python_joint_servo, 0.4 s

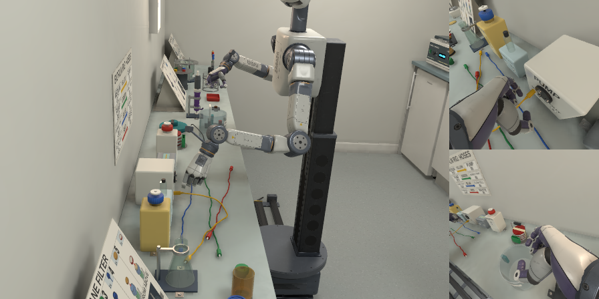R joints -22 45 24 127 90 -67 17, 380 -261 248, -12 70 -71, 98 17 0, 21, tips 17 22 106, 17 72 108, 6 43 74, -10 40 66, -22 39 60. L joints 2 31 12 95 15 -73 72, 517 495 72, 30 -29 -91, -34 -92 18, 21, tips 16 -22 107, 17 -72 108, 6 -44 69, -10 -40 61, -22 -40 55. Torso joints 780. Base. Camera 508 2150 870, -7 -93 -37, -100 6 6
right.servo_j([-0.377, 0.794, 0.424, 2.212, 1.566, -1.168, 0.291])
right.gripper.move(0.021)
right.move_thumb(0.017, 0.022, 0.106)
right.move_index(0.017, 0.072, 0.108)
right.move_middle(0.006, 0.043, 0.074)
right.move_ring(-0.010, 0.040, 0.066)
right.move_little(-0.022, 0.039, 0.060)
left.servo_j([0.029, 0.540, 0.215, 1.656, 0.260, -1.267, 1.257])
left.gripper.move(0.021)
left.move_thumb(0.016, -0.022, 0.107)
left.move_index(0.017, -0.072, 0.108)
left.move_middle(0.006, -0.044, 0.069)
left.move_ring(-0.010, -0.040, 0.061)
left.move_little(-0.022, -0.040, 0.055)
torso.move(0.780)
base.move(0.000, 0.000, 0.000)

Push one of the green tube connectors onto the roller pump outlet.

right.servo_j([-0.376, 0.794, 0.422, 2.211, 1.564, -1.167, 0.291])
right.move_index(0.016, 0.072, 0.108)
right.move_middle(0.006, 0.043, 0.075)
right.move_little(-0.021, 0.039, 0.060)
left.servo_j([-0.134, 0.674, 0.190, 1.748, 0.584, -1.052, 0.882])
left.move_thumb(0.016, -0.021, 0.107)
left.move_index(0.017, -0.073, 0.107)
left.move_middle(0.006, -0.043, 0.074)
left.move_ring(-0.010, -0.040, 0.066)
left.move_little(-0.022, -0.040, 0.058)
base.move(0.000, 0.000, -0.001)
